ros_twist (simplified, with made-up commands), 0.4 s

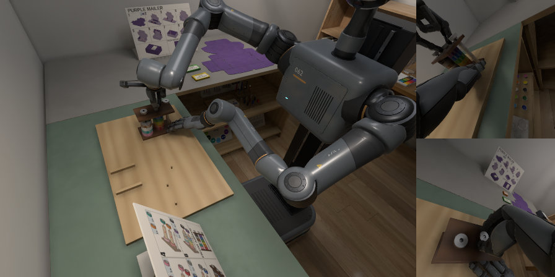R 562 -313 140, 0 0 -100, -36 -93 0, 19, tips 16 27 123, 25 63 124, 6 62 125, -14 43 57. L 446 -219 5, 4 -4 -100, -69 72 -6, 28, tips 58 -103 74, 33 -143 96, 6 -153 101, -22 -144 97. Base. Camera 707 388 660, -34 -62 -71, -90 44 5

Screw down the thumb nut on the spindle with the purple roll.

right_twist: {linear: {x: -0.001, y: 0.000, z: 0.034}, angular: {x: -0.01, y: -0.01, z: 0.55}}
right_gripper: {position: 0.029}
right_thumb: {thumb_x: 0.000, thumb_y: -0.014, thumb_z: 0.000}
right_index: {index_x: 0.003, index_y: 0.020, index_z: 0.003}
right_middle: {middle_x: 0.000, middle_y: 0.021, middle_z: 0.001}
right_ring: {ring_x: 0.000, ring_y: 0.001, ring_z: 0.003}
left_twist: {linear: {x: 0.000, y: 0.000, z: 0.000}, angular: {x: 0.00, y: 0.00, z: 0.00}}
left_gripper: {position: 0.013}
left_thumb: {thumb_x: 0.000, thumb_y: 0.000, thumb_z: 0.000}
left_index: {index_x: 0.000, index_y: 0.000, index_z: 0.000}
left_middle: {middle_x: 0.000, middle_y: 0.000, middle_z: -0.002}
left_ring: {ring_x: 0.000, ring_y: 0.000, ring_z: 0.000}
cmd_vel: {linear: {x: 0.000, y: 0.000}, angular: {z: 0.000}}
